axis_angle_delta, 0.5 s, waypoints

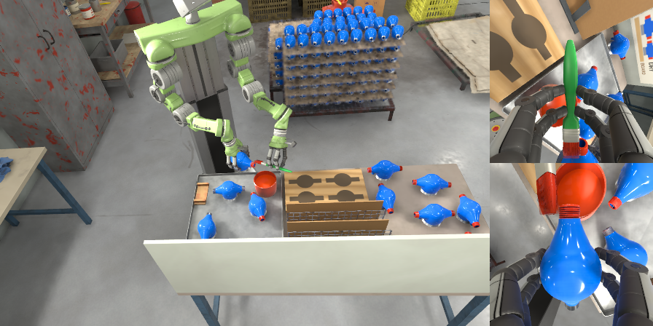R 416 -31 159, 3 21 -98, 51 -84 -17, 69, tips 19 -43 146, 18 42 147, -18 41 146, -18 -43 147. L 565 89 186, 40 -43 -81, 32 -76 56, 12, tips 18 12 146, 18 -16 146, -18 -11 145, -18 10 145. Base. Camera 1538 -410 1396, -65 23 -73, 45 88 -12

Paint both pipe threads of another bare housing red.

right position: 0.0 0.0 0.3; rotation: 0.22 0.88 0.41 0.1; gripper: 5.5; thumb: 0.0 3.5 -0.9; index: 0.3 -5.2 -2.0; middle: 0.2 -5.1 -2.0; ring: 0.2 5.5 -2.1
left position: 0.6 2.5 -0.1; rotation: 0.42 -0.80 -0.42 0.9; gripper: 0.0; thumb: 0.0 -3.2 -2.0; index: 0.0 4.6 -3.3; middle: 0.0 4.4 -3.3; ring: 0.0 -4.2 -3.1
base: 0.1 0.0 0.0
